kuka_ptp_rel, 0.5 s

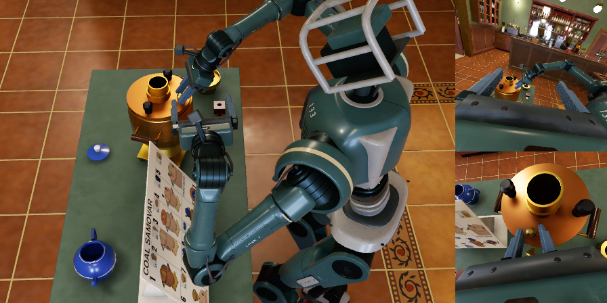R joints 99 28 -98 98 -103 57 36, 543 -10 274, 44 36 -83, 64 -77 0, 31. L joints 42 43 32 134 -74 86 10, 325 235 557, 57 -82 -7, -82 -57 3, 110. Torso joints 392. Base. Camera -147 1010 1462, 30 -57 -76, -88 -47 0

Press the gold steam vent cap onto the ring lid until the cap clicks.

R: PTP_REL {A1 1.58, A2 -0.79, A3 1.54, A4 -1.49, A5 2.57, A6 1.84, A7 -1.49}
